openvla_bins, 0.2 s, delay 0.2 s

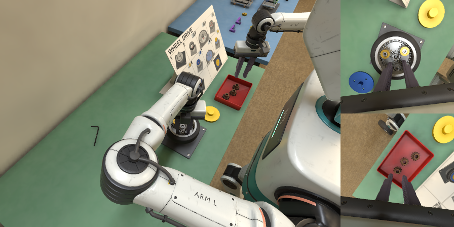R 331 -183 903, 0 57 82, -100 -3 2, 28. L 48 68 744, 0 57 82, 100 2 -1, 29. Base. Camera 730, 0 -57 -82

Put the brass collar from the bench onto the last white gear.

128 128 128 128 128 128 56 115 137 108 128 128 128 100 128 128 128
